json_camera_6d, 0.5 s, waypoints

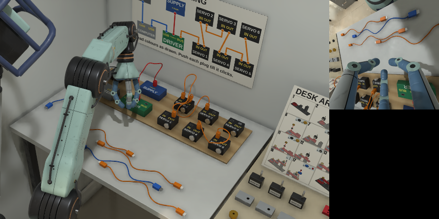R -130 -18 1604, 4 98 17, -23 -16 96, 25, tips 0 -20 146, 17 10 146, -18 10 147. Base. Camera 1152, 5 -77 -64
{"arm": {"position": [-0.130, -0.018, 1.604], "rotation": [-0.972, 0.078, -0.222, -0.232, -0.157, 0.960], "gripper": 0.025, "thumb": [0.000, -0.020, 0.146], "index": [0.017, 0.010, 0.146], "middle": [-0.018, 0.010, 0.147]}, "base": [0.000, 0.000, 0.000]}

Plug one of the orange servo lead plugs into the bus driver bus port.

{"arm": {"position": [-0.146, 0.074, 1.581], "rotation": [-0.743, 0.378, -0.552, -0.499, 0.237, 0.834], "gripper": 0.025, "thumb": [0.000, -0.020, 0.147], "index": [0.018, 0.011, 0.146], "middle": [-0.018, 0.010, 0.147]}, "base": [0.000, 0.000, 0.000]}
